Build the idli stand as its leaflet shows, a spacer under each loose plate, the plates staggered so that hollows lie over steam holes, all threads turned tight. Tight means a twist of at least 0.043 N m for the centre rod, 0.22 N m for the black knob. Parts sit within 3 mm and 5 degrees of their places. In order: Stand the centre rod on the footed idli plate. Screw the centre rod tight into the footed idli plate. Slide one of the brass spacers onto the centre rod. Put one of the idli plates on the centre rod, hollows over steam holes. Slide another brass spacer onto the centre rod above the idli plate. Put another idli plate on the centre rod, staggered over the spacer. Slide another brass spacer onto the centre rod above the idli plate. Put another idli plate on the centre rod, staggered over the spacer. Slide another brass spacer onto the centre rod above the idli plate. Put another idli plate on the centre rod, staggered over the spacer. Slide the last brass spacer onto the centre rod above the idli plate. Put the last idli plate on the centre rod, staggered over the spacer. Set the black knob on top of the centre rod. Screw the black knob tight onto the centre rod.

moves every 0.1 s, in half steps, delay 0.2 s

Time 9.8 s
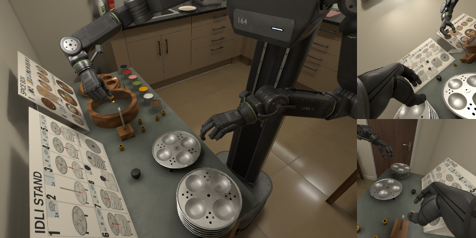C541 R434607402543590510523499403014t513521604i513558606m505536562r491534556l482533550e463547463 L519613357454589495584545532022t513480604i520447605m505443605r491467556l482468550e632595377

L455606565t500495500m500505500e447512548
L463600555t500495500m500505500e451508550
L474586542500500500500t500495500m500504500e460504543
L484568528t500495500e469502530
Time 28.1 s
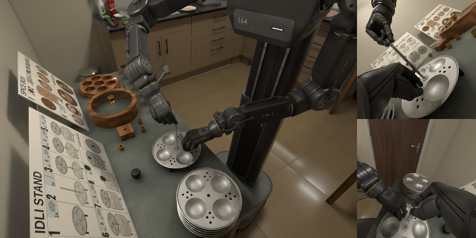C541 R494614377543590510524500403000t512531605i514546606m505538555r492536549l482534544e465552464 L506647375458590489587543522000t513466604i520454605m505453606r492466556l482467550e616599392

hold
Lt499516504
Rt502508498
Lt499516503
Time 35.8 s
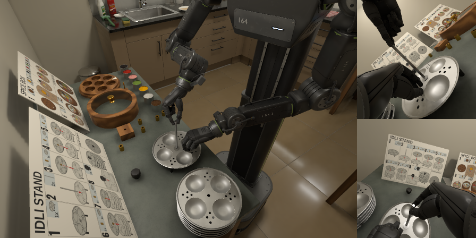C541 R495616378513590458403502476000t513531605i513546606m505538555r492536549l482534544e498588476 L506646375458590489587543523001t513467604i520454605m505453606r492466556l482467550e616599392

Rt500499500i500501500
Rt500498500i500502500 L504510500
Rt500498500i500502500
Rt500497500i499503500
Rt500494499i499507499m500500502r500500501l500499502
R502500499t500495499l500499503
Rt500497500i500504500m500498504r500497503
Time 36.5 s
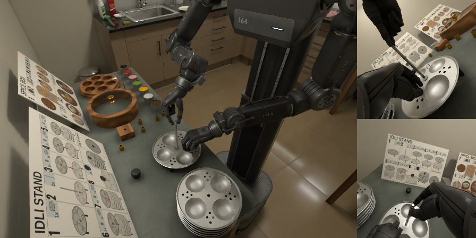C541 R495616378512590458403502476003t513528605i513550606m505538555r492536549l482534544e498588476 L506646375458590489587543522001t513467604i520454605m505453606r492466556l482467550e616599392

Rt500499500i500501500m500500503r500498504l500500503 Lt498517503
R502500499502484499500m500500502
R501498497508456498500m500500502 Lt499517503
R499498494515420498500m500500502r500500502l501500501
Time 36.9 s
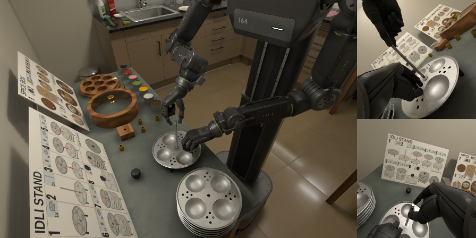C541 R495616378512590458403502476010t513523605i513555606m505536558r492533552l482533548e498588476 L506646375458590489587543522001t513467604i520454605m505453606r492466556l482467550e616599392

R496498493521386499500 Lt499516503
R495496491524366502500m500500502
R494494490524356504500r500500501l500500501
R496492489523352507500 Lt499515503
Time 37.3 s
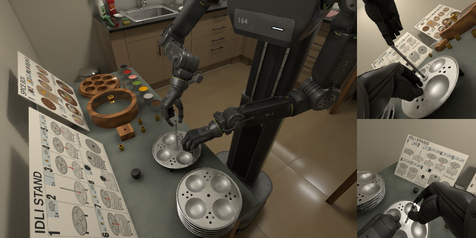C541 R495616378526592472417506445010t513524604i513555605m505537560r492533554l482533549e489581478 L506647375458590489587543522001t513467604i520454605m505453606r492466556l482467550e616599392

R498492489521350511500m500500501 L504510500
R503492489518350515500
R508492490514350520500 Lt499514503
R511494491509350523500e472458395
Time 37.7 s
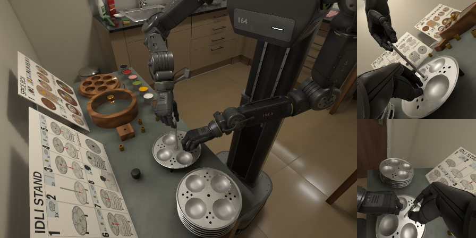C541 R495616378529595509480516403009t513524604i513555605m505536562r492533555l482533550e474568470 L506647375458590489587543522001t513467604i520454605m505453606r492466556l482467550e616599392

R513494495505350525500e469438395
R513496499499350526500e467418398 Lt499514503
R509496504496352528500e471410405
R507498508490352527500e478412420 Lt499513503
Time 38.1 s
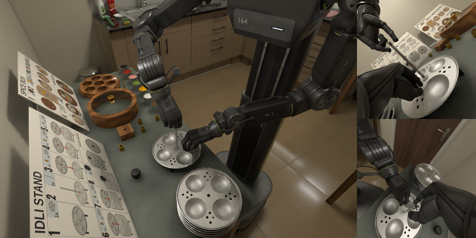C541 R495616377501596529554524419009t513524604i513555605m505536562r492533555l482533550e469561454 L506647375458590489587543522000t513466604i520454605m505453606r492466556l482467550e616599392

R505498509487352524500e485418432
R503500510487352517500e492424440
R502500511490354511500e498434445
R499500510495354503500e503432442
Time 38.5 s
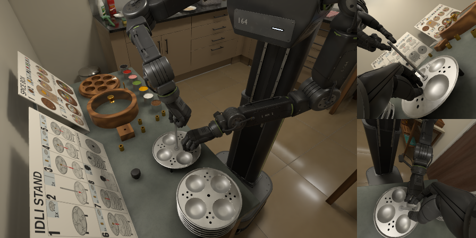C541 R496616377468594511592533481009t513524604i513555605m505536562r492533555l482533550e465547441 L506647375459590489587543522000t513466603i520454605m505453606r492466556l482467550e616599392

R498498508498356501500e505428443
R497498507500356500500e509434445
R494498506501356502500e513438448 L503510501
R494500506503356501500e514452457
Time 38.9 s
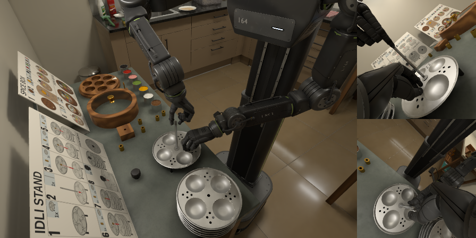C541 R495616378469593479577538551009t513524604i513555605m505536562r492533555l482533550e465536433 L506647375458590489587543522000t513466604i520454605m505453606r492466556l482467550e616599392

R493500504503354501500e510466470
R495500503502362499500e508472479
R494500501500376500500
R497498499500408500500
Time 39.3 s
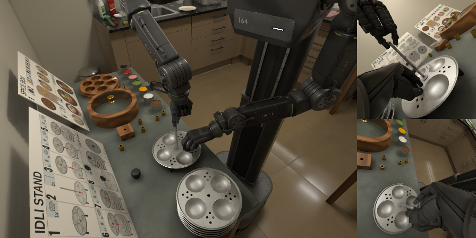C541 R495616378493593463517538591009t513524604i513555605m505536562r492533555l482533550e467528426 L506647375458590489587543522000t513466603i520454605m505453606r492466556l482467550e616599392

R498500501501444502500
R500498500
hold
R500500500500498500500
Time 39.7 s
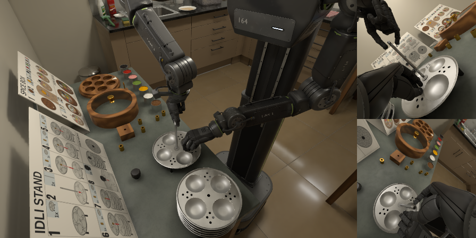C541 R495616378514593465466537586009t513524604i513555605m505536562r492533555l482533550e467525424 L506647375458590489587543522000t513466603i520454605m505453606r492466556l482467550e616599392

hold
hold
hold
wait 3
R500498500t500505500i500495500
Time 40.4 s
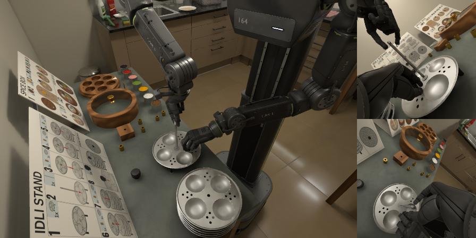C541 R495616378515593466462537585009t513524604i513555605m505536562r492533555l482533550e467525424 L506647375458590489587543522000t513466603i520454605m505453606r492466556l482467550e616599392

R499496498
Rt500505500i500495500
Rt500504500i501495500
Rt500504500i501495500 Lt500513504
Rt500501500
